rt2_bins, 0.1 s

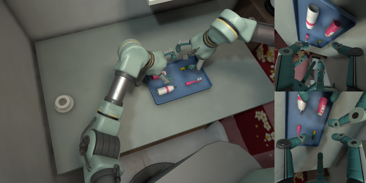R 499 -316 955, 31 1 -95, 86 -43 28, 73, tips 0 -45 146, 38 22 146, -38 22 146. L 511 -218 931, -5 -64 -77, 72 51 -47, 73, tips 0 45 147, 39 -22 146, -39 -22 146. Camera 228 127 1616, 34 -26 -91, -54 -84 4

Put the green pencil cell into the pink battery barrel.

0 128 127 124 126 130 131 123 128 128 128 128 128 128 128 128 128 128 129 125 131 121 116 123 128 128 128 128 128 128 128 128 128
